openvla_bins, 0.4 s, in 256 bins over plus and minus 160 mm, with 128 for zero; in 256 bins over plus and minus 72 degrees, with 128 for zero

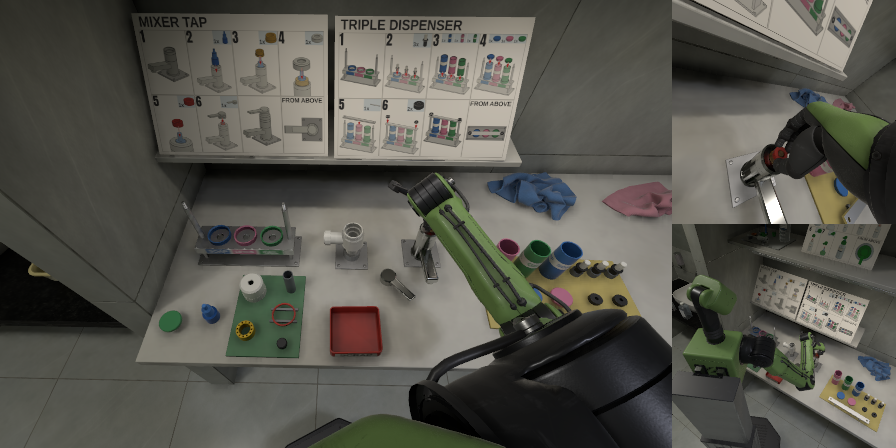R 240 -2 806, 0 60 80, 71 -56 42, 15, tips 15 31 124, 24 61 126, 6 61 124, -10 41 61. Base. Head -25 53. Camera 787, 0 -60 -80

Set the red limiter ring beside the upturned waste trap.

128 122 120 128 130 131 0 128 130 128 128 126 127 128 127 128 128 128 127 128 128 128 128 128
